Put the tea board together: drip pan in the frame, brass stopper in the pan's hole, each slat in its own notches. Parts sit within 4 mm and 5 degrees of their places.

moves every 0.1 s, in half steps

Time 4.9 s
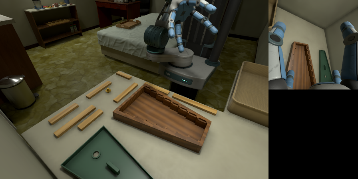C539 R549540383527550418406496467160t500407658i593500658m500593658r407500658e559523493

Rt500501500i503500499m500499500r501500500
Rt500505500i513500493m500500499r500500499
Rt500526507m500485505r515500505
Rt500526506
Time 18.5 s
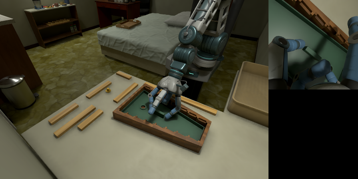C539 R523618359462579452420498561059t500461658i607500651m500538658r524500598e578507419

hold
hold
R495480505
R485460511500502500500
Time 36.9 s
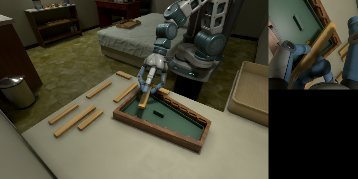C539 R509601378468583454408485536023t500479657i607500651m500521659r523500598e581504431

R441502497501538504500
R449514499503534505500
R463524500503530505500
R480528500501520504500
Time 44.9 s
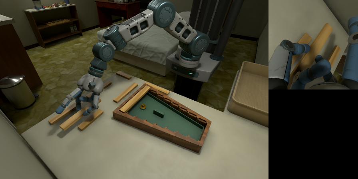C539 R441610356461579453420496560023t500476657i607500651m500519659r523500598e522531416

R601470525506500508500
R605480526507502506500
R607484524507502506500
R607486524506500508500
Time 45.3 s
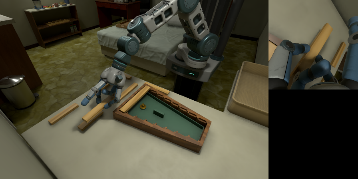C539 R464605361456579456421489560023t500476657i607500651m500519659r523500598e544518417

R605484526506500508500
R607484526507500506500
R607486526507502506500
R607486526507502506500
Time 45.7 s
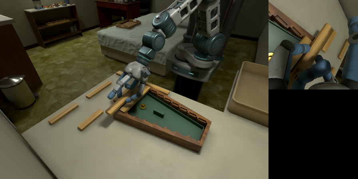C539 R486602367452578460422483560023t500476657i607500651m500519659r523500598e565509421

R603490523507500506500
R594504521507500506500
R578522520505502503500
R548532513503502503500
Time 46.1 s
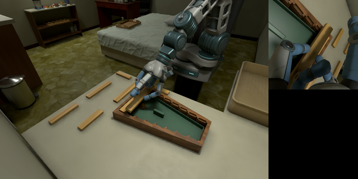C539 R505604371449577463423478560023t500476657i607500651m500519659r523500598e582506426

R521532505
R506520499502500500500
R502508498
hold
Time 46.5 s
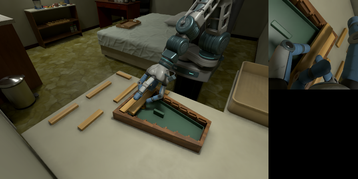C539 R506608371448577463423476559023t500476657i607500651m500519659r523500598e582506424

R500500502
hold
R500500502502502500500
R500504502502504498500
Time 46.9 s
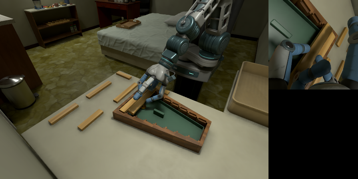C539 R506608372448577465424476560023t500476657i607500651m500519659r523500598e582506424

R500508500502504498500
R498510500
R497506497
R497502495500500502500
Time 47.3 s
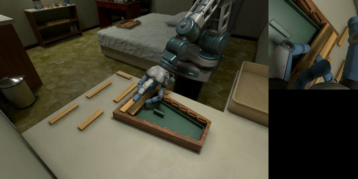C539 R506609371448578466424476561023t500476657i607500651m500519659r523500598e581507423

R499504496498500502500
R502506498498500502500
R502504500498500502500
R502502498
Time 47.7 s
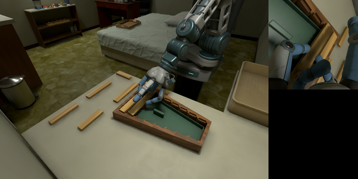C539 R506610371447577465425476561023t500476657i607500651m500519659r523500598e581507423

R502502500
R500504502
hold
R500500500
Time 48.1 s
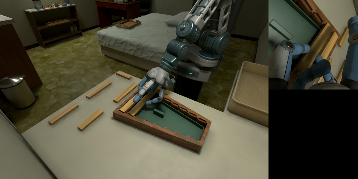C539 R506611371447577465425476561023t500476657i607500651m500519659r523500598e580507422

hold
hold
Rt500499501m500506500
Rt500498502
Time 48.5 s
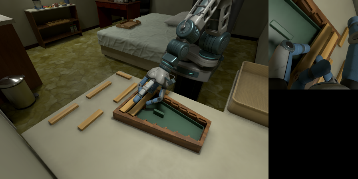C539 R506611371447577465425476561026t500476657i607500651m500521659r523500598e580507422

hold
Rm500505500
Rt500501500m500501500
Rt500501499m500499500
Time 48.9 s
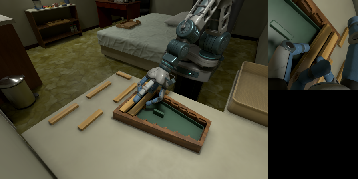C539 R506611371447577465425476561030t500475658i607500651m500524658r523500598e580507422

Rm500498501
Rm500498501
Rm500499500
Rm500501499
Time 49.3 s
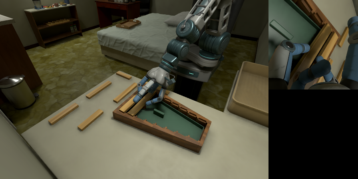C539 R506611371447577465425476561028t500476658i607500651m500522659r523500598e580507422

hold
hold
R494484507
R487468520498500498500
